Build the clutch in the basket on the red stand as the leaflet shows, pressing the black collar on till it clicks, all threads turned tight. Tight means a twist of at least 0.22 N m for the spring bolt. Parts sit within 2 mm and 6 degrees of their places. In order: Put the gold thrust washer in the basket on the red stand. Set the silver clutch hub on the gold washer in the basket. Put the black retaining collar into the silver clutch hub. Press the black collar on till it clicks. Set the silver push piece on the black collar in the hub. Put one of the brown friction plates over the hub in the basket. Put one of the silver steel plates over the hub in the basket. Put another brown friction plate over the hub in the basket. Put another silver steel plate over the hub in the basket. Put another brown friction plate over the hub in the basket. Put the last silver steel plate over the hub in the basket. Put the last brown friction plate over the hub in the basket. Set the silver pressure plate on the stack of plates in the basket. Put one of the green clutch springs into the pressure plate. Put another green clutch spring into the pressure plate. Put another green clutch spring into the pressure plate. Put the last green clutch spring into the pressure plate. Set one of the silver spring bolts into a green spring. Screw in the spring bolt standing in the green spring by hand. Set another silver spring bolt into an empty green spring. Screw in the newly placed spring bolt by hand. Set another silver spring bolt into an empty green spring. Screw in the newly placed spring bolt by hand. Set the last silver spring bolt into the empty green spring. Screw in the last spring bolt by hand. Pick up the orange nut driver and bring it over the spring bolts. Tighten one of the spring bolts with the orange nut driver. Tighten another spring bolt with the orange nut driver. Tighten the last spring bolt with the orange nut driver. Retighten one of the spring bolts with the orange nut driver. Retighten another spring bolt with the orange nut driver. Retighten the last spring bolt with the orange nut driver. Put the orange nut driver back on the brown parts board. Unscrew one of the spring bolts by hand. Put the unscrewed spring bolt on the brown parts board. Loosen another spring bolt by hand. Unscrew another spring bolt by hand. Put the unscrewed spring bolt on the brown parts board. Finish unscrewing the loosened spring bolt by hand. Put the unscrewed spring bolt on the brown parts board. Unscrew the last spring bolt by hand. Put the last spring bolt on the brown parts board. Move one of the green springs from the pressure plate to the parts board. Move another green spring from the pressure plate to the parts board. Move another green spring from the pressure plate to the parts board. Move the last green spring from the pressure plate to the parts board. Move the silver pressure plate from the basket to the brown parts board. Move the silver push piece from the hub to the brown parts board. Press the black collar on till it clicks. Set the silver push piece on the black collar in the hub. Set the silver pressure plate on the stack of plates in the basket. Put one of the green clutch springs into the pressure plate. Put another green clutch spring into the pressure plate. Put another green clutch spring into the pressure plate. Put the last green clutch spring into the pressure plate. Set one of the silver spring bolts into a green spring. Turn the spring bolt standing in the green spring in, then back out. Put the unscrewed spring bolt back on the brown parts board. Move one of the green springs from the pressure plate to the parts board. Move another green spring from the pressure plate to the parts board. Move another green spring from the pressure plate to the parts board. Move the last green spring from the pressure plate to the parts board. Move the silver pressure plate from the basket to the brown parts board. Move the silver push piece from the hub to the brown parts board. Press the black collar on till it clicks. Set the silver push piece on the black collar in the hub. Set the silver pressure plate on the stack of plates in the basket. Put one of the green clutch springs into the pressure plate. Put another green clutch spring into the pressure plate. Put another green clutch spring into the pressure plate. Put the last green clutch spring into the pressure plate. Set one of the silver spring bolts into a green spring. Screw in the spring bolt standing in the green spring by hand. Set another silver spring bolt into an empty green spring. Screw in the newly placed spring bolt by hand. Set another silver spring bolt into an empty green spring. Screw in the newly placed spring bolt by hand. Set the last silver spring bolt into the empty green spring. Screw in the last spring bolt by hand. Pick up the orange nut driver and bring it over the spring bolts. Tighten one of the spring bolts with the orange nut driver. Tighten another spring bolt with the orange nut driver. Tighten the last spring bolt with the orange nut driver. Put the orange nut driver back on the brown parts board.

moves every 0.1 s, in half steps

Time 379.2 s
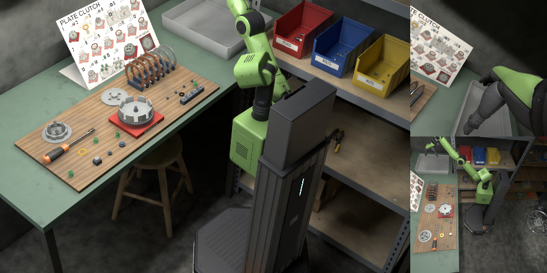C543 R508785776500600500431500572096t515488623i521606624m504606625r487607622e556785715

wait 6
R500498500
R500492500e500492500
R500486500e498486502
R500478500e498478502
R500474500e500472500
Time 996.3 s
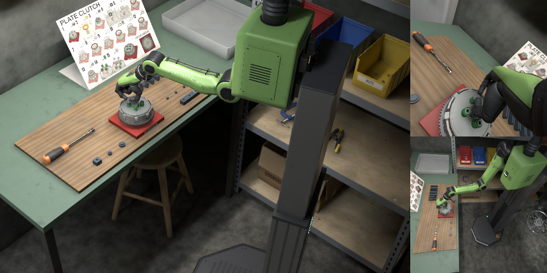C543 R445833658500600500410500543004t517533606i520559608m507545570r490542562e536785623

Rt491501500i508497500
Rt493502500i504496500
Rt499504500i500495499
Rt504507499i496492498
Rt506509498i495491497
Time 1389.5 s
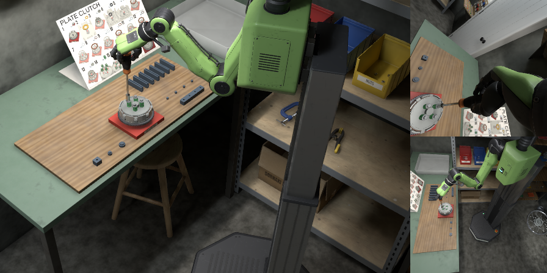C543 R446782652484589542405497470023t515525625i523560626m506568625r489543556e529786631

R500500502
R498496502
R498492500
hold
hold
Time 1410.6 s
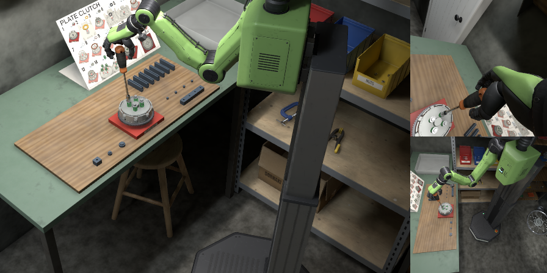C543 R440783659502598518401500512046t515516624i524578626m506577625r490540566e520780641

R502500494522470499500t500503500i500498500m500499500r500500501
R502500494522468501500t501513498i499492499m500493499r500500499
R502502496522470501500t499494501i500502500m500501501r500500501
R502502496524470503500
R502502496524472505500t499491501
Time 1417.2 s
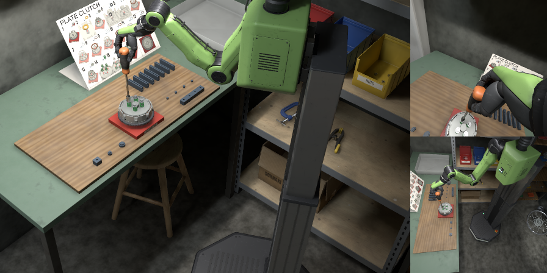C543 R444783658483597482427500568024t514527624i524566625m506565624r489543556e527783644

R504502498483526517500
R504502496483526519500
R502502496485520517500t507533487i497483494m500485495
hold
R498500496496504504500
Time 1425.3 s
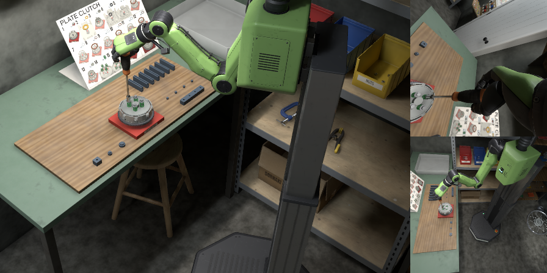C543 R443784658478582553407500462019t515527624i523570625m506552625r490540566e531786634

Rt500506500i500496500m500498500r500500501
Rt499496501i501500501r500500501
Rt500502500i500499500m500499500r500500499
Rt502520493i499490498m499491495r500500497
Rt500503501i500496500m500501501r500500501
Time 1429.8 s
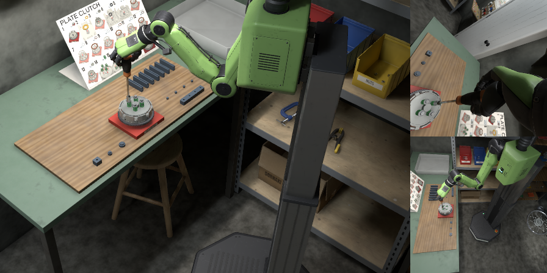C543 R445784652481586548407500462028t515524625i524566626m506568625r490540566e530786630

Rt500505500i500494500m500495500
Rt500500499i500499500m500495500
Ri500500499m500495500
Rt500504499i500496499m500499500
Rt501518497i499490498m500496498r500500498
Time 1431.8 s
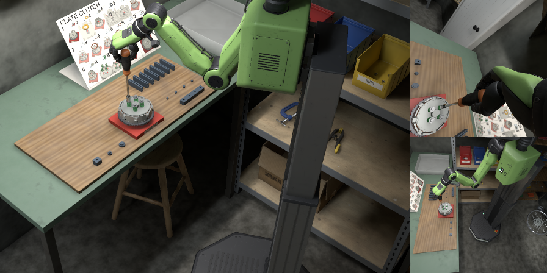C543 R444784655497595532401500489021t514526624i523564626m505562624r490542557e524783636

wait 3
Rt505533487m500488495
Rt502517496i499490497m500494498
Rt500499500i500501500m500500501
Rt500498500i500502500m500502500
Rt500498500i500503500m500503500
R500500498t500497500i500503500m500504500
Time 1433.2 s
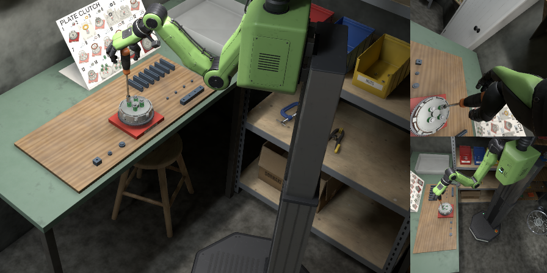C543 R444783655496595532401500489054t515512624i523582625m506580625r490542562e524783636

Rr500499504
hold
hold
Rt500502500r500500501
R498498506502500500500t500503500i500499500m500499500
R495498512504500500500t500511499i500495499m500495499r500500499
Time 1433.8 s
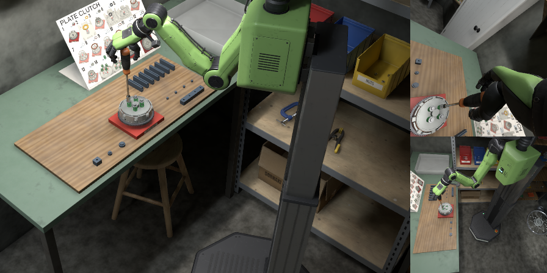C543 R444783656496594533401500489052t515514624i523581626m506581625r490541566e524783636

Rt500502500i500499500m500499500r500499500
Rt500511499i500494500m500495500r500500499
R500498500t500497501i500499501m500500501r500500501
Rt500503501i500495500m500496501
Rt500502501i500495500m500496501
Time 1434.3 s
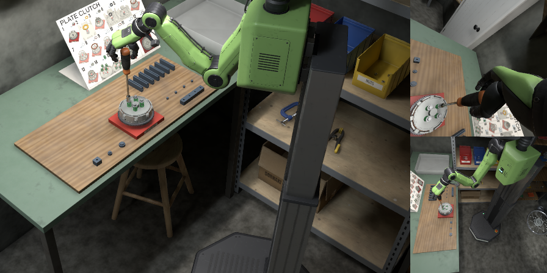C543 R444783657496594533401500489041t515520625i523576626m506576626r490540566e524783637

Rt500504500i500494500m500495500
Rt500505500i500495500m500494500
Rt500505500i500494500m500494500
Ri500494500m500494500
Rt500505500i500494500m500494500
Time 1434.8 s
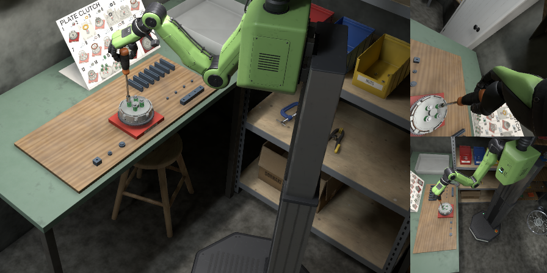C543 R444783657496594533401500489026t515526625i523567626m506567626r490540566e524783637

Rt500500499i500499500m500494500
Rt500507498i500496499m500497499
Rt501517495i499492497m500494496r500500497
Rt502526492i499489496m500491495
Rt502524493r500500497
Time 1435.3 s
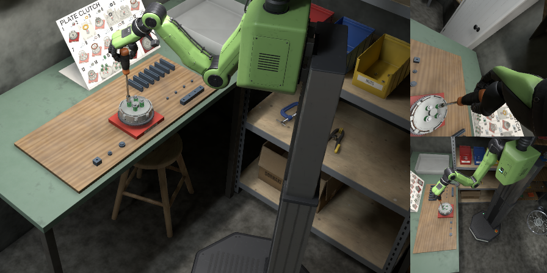C543 R444783657497594533401500489023t515528624i524566625m506565625r490540564e524783637

R500500500498502500500i499488497r500500497
R500500500496506500500i498488497m499490496r500500497
R500498502490512501500t502523492r500500497
R500498502486520499500
R500498502482526499500t503524492i498487496m500489496r500501497
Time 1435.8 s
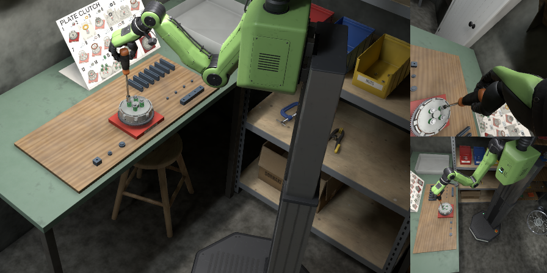C543 R444783657500597526400500499022t515528624i524566626m506565625r490540560e523782638

R500498502478530501500t503524492i498486496
R500498502478532503500t503525492r500501497
R500498502478534503500t503525491r500501498
R500498502478534503500
R500500502480532505500
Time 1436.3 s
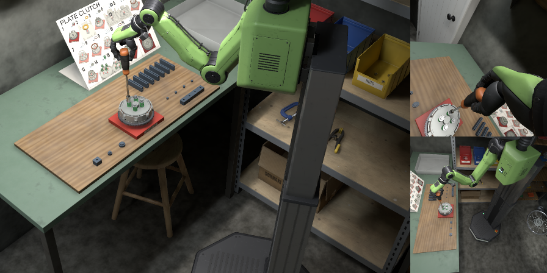C543 R444783657502600507404500528022t515528624i523566626m506565625r490542556e522781640

R502500502480532507500
R502500502480534509500
R502500502480534509500
R502500500480532509500
R502500500481532511500
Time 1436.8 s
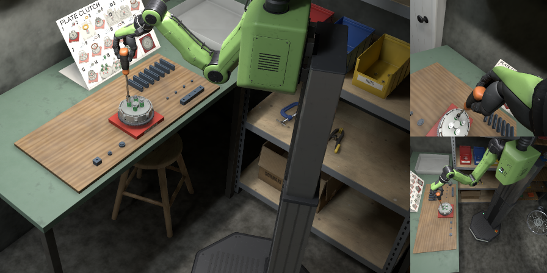C543 R444783657494599490416500554022t515528624i524566626m506565625r490542556e524782642

R502500500481532513500
R504500500481532515500
R504500498481530517500
R504500498481528519500
R504502498483526519500
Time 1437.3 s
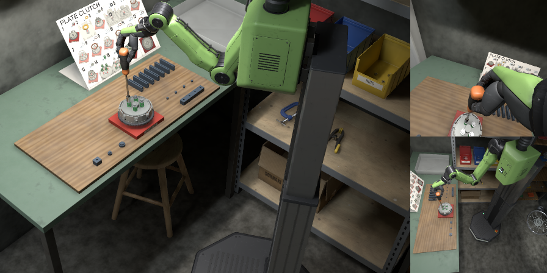C543 R445783657475594478434500575022t514528624i524566626m506565625r490542556e530784643

R502502498485520517500
R502500498489514511500
R500500498492508506500
Rt505525492i498485495r500501500
Rt503513497i499492498m500495499
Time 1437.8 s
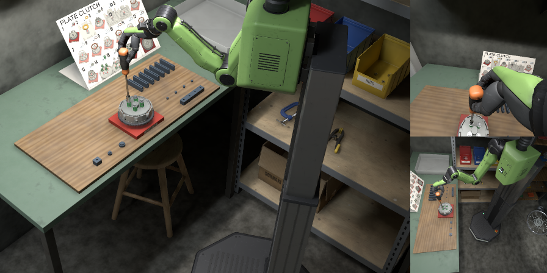C543 R445783658466591475441500581022t514528624i524566626m506565625r490543556e534785644

Rt501500500i499500500m500499500r500499500
Rt500499500i500502500m500502500r500499500
Rt500498500i500503500m500503500
Rt500497500i500504500m500504500
R500500498500500500500t500492499i500507499m500508500r500499502
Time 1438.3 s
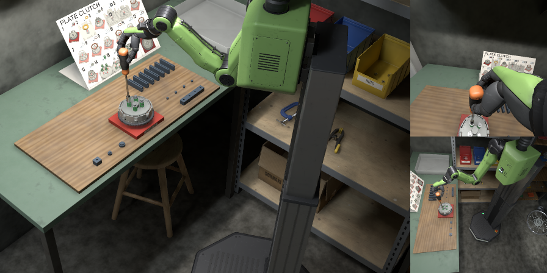C543 R445783657466591475441500581030t514524624i524570626m506569625r490542556e534785643

Rt501487499i500512499m500513500r500499505
Rt501490500r500499507
Ri500506500r500499506
Ri500501500r500499505
Rr500500503
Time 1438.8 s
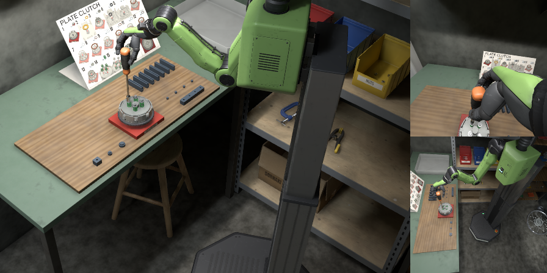C543 R445783657466591475441500580053t515513624i524581625m506581625r490540565e534785643

hold
R500500500502498500500
R500500500504496496500
R498500500508490492500
R496498498511484487500
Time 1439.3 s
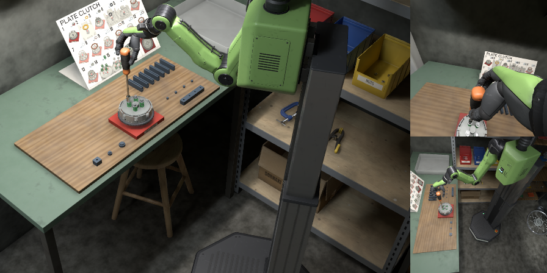C543 R445783657471593477437500577053t515513624i524581625m506581625r490540566e533785643

R494498498515478483500
R496498496517474481500
R496498496517472483500
R496498496517470485500
R496498498519470487500
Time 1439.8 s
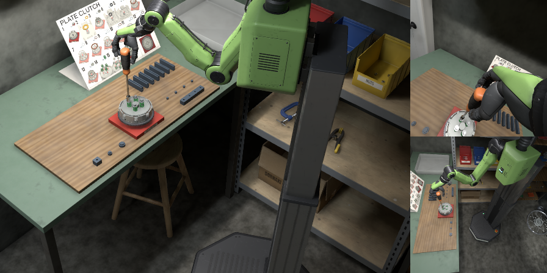C543 R444783657490599486420500560053t515513624i524581625m506581625r490540566e526783643

R498500496519468487500
R498500496519468489500
R498500496518468491500
R498500496518468491500
R498500496520468493500
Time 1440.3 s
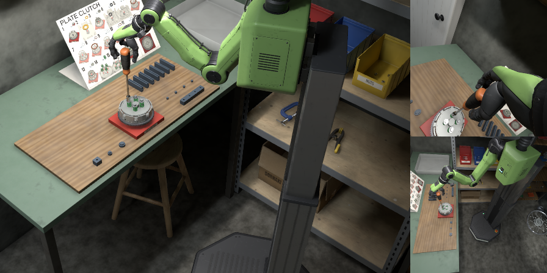C543 R444783657501600502406500535053t515513624i524581625m506581625r490540566e523781641

R500498496520468493500
R500500496520468495500
R500500494520468497500
R500502494520468497500
R502500496520470499500
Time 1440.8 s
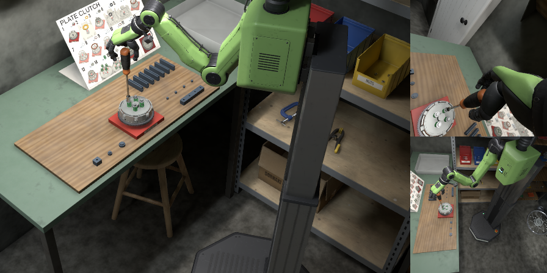C543 R444783656501598521400500507053t515513624i524581625m506581625r490540566e522782639

R502500496522470499500
R502500496522470501500
R502502496522470503500
R504502494524470503500
R504502494524470505500
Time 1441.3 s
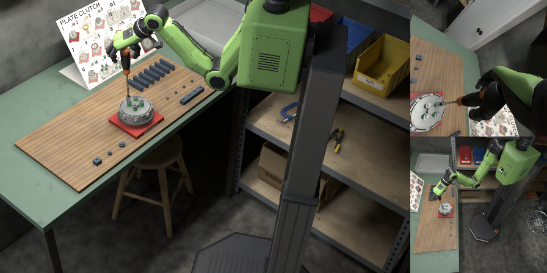C543 R444783656492592539402500480053t515513624i524581625m506581625r490540566e526784636

R504502496524472507500
R502502498522476507500
R502502498518480507500
R502500498514486505500
R502502498508492504500
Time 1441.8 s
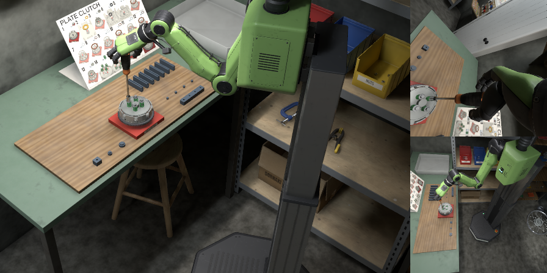C543 R445783656479583552407500462053t515513624i524581625m506581625r490540566e531786633

hold
hold
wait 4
Rt500505500i500495500m501496500
hold
Rt500505500i500495500m500496500
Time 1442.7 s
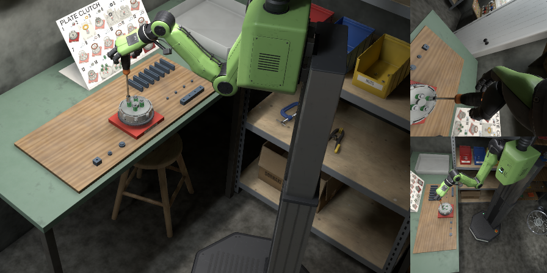C543 R445783656478583552407500462046t515516624i524577625m507578625r490540566e532787633

Rt500504500i500495500m500496500
Rt500504500i500495500m500496500
Rt500504500i500495500m500496500
Rt500504500i500495500m500496500
Rt500504500i500495500m500496500
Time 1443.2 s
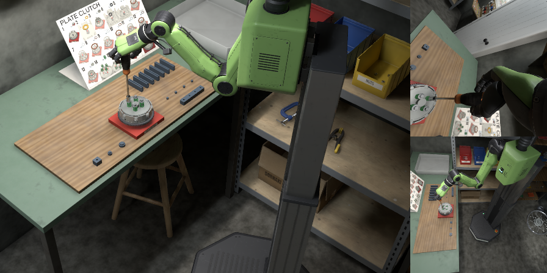C543 R444783656478583552407500462034t515522624i524570625m506572625r490540566e532786633

Rt500504500i500495500m500496500
Rt500499500i499500500m500496501
Rt500499500m500496501
Rm500495500
Rm500494500
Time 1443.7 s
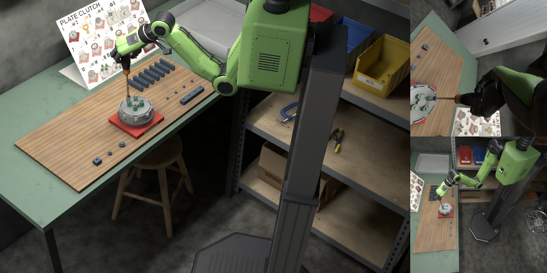C543 R444783656478583552407500462031t515521625i523569625m506566626r490540566e532786633

Rm500494500
Rt501509498i500497499m500497498
Rt501516497i500494499m500497498r500500497
R500500500498502498500
R498498500496504498500t501514497i499494499m499493497r500500497
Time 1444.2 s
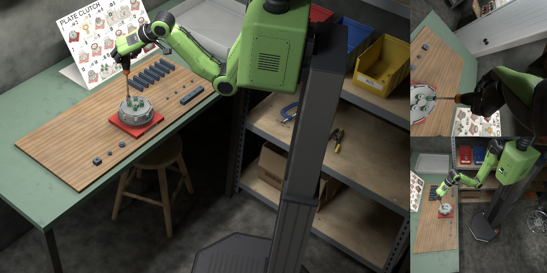C543 R445783656479583552407500462027t515524624i524568625m507565626r490540564e532786633

R498498502490510497500t501515496i499492498m499491496r500500497
R498498502484516493500t501517496i499491498m499490496
R496496504478522493500r500500497
R496496504476526493500m500491497r500501497
R496496504476528495500m500492497
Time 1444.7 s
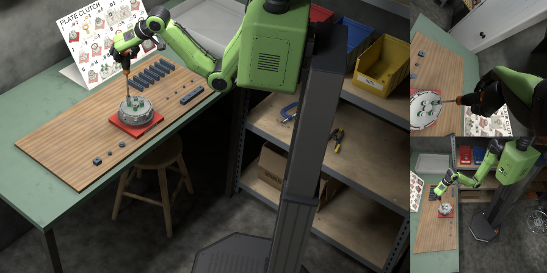C543 R444783656490591541403500477026t515524624i524567625m506563625r490541559e527784635

R498498504476530495500i499491497r500501497
R498498502476530497500
R498498502478530499500
R498498502478530499500r500501499
R498498504478532501500
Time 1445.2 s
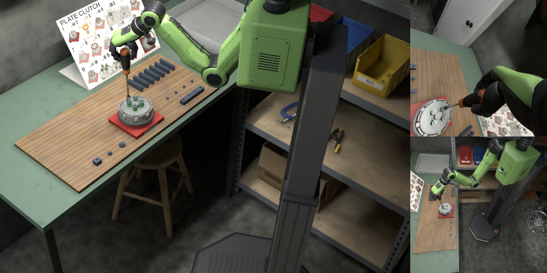C543 R444783657501597523400500504025t514524624i524567625m506563625r490542556e523782638

R498498504478532503500
R500498502480532503500
R500498502480532505500t504518496m500494498
R500498502480532505500
R500498502480532507500
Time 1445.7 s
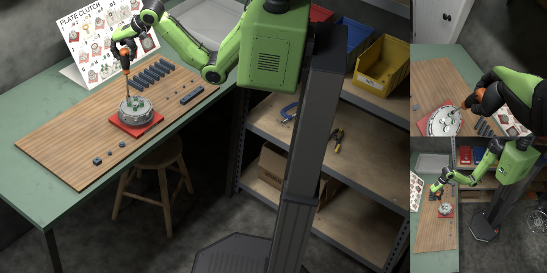C543 R444783657501600504405500532025t514525624i524567625m506563624r490543556e522781641

R502498502480532507500
R502500502480532509500
R502500502481532511500
R502500502483530513500
R504500500483530513500
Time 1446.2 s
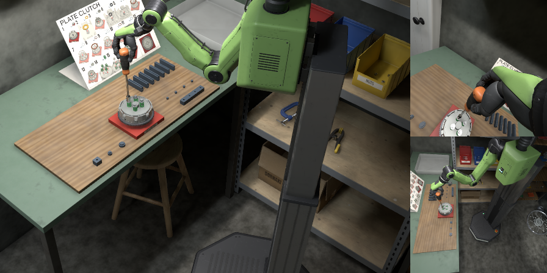C543 R444783657492599488418500557025t515525624i524567625m506563624r490543556e525782643

R504500500481530515500
R502500500481530517500
R504500502483528517500
R504500500483526517500
R504502500487520517500
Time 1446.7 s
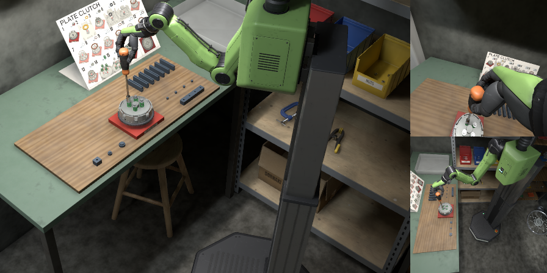C543 R444783657473594477435500576025t515525625i524567625m506563624r490543556e531784643

R502500498491514513500t503519494i498489497
R502500498494508506500t503517495i498490497
hold
Rt502509498i499495498m500497499
Rt500500501i501500500m500499500
Rt500499500i500502500m500502500
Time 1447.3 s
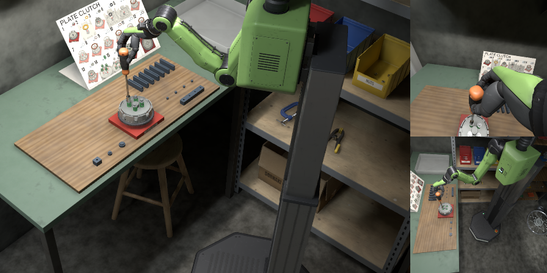C543 R445783657466591475441500580026t514524624i524568625m506563624r490543556e534785644

Rt500498500i500503500m500503500
Rt501497499i500504500m500504500
Rt501493500i500507500m500510501r500499502
Rt501490500i500510500m500514501r500499505
Rt500493500r500497506
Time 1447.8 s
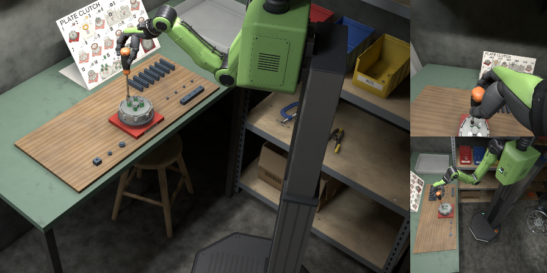C543 R445783657466591475441500580043t515517624i524576625m506574625r490542558e534785643

Ri499504500r500498506
Rm500502500r500499505
Rm500501500
hold
R498500500502498500500r500500501
